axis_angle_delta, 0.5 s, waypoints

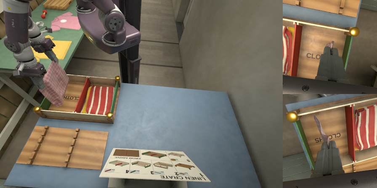R 379 14 1080, -11 15 -98, -76 62 18, 2. L 497 162 1067, 17 20 -97, 77 -64 0, 2. Base. Camera 343 782 1644, -37 -42 -83, -81 59 6

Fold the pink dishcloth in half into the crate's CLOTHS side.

right position: 0.0 -0.1 0.7; rotation: 0.77 0.64 0.00 2.3; gripper: 0.0
left position: 0.0 -0.1 0.8; rotation: 0.80 -0.59 0.04 2.8; gripper: 0.0
base: 0.0 0.0 0.0
